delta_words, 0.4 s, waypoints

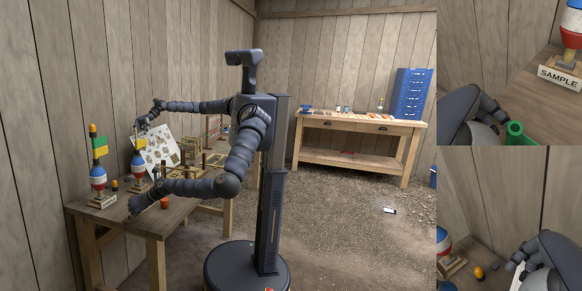R -447 374 1471, 3 77 -64, -100 0 -5, 20, tips 15 23 124, 15 72 125, 6 43 74, -10 40 66, -21 40 60. L -363 629 1055, -29 79 54, 88 0 47, 7, tips 15 -31 125, 15 -64 126, 6 -43 74, -10 -40 66, -22 -39 60. Base. Camera 1428, 1 29 96, 100 -2 0

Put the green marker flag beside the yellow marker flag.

R right 0 open 1t501500500i500500500m500500499l500500500 L down 1 near 1 tipaway 0 close 7t502480492i503520492m500500497r500500497l501500498 B500500500
